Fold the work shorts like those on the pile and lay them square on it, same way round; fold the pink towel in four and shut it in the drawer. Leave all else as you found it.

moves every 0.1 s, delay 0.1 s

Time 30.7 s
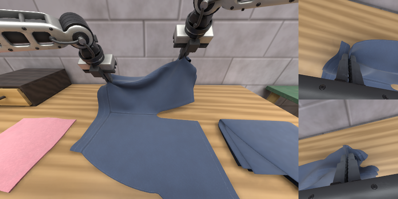C533 R536520363502572569600500497003e586483274 L456543356502583556600500497004e399501280 E500533

R500493468 L500495481503500500500
R500495467500500500500 L499497480
R499497468501500500500e515503488 L499499480502500500500
R499498468e515504490 L500499481502500500500
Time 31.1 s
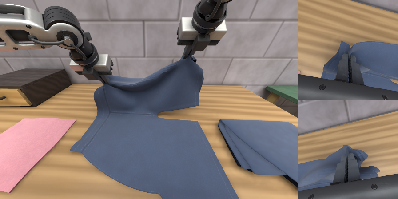C533 R535517349502572569600500497003e590479266 L456542348502581559600500497004e395499276 E500533

R500500468 L500500480502500500500
R499501468e513503491 L500501480502500500500
R499503468500500500500e513506493 L499502480503500500500
R500506468e512506493 L500503481503500500500
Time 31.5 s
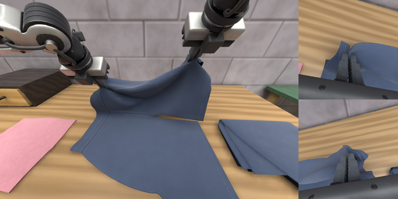C533 R535517336502571570600500497003e597481262 L456541340502579562600500497004e391500271 E500533

R500506470e511507496 L500504482502500500500
R500504482500500500500e507506500 L500502489
R500502494
hold
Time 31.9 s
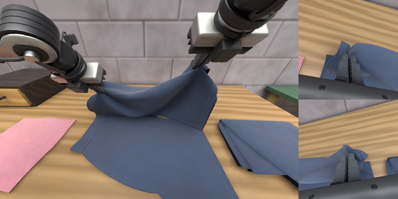C533 R535519324502571571600500497003e601484260 L456543333502576564600500497004e388501268 E500533

L500500500
hold
hold
hold
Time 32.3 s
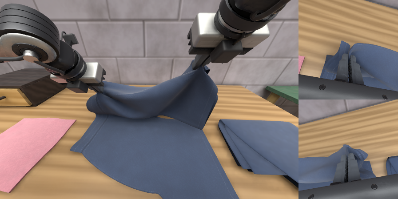C533 R534519324502571571600500497003e601484260 L456543333502577564600500497004e389500268 E500533

hold
hold
hold
hold
